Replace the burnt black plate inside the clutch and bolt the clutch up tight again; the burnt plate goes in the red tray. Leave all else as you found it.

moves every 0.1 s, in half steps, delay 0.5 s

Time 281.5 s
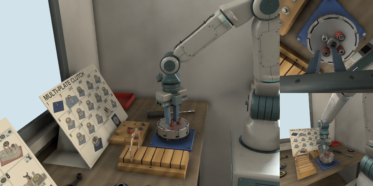C521 R519625489500600500586500551025e591518476

hold
R500500500500500500494
hold
hold
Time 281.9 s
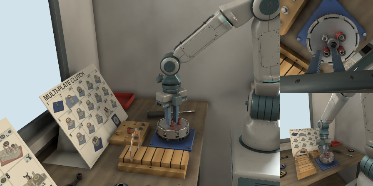C521 R519625488500600500586500551016e591518475

R500478500
R498458500
R486452502
R468460502e492502480
R444482504e450518422
R424508506e414536400
R402526508e390550416
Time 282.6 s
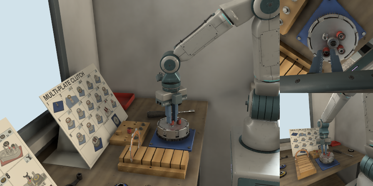C521 R519622488500600500586500551016e592517477

R388530510e380558442
R382530510e382562464
R386530508e392564480
R406532508
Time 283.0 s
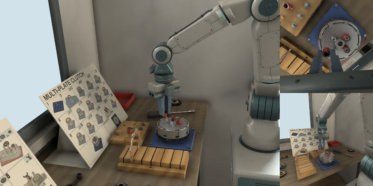C521 R511616489500600500586500551016e590518473

R434538506
R464538502
R486534500
R498524500
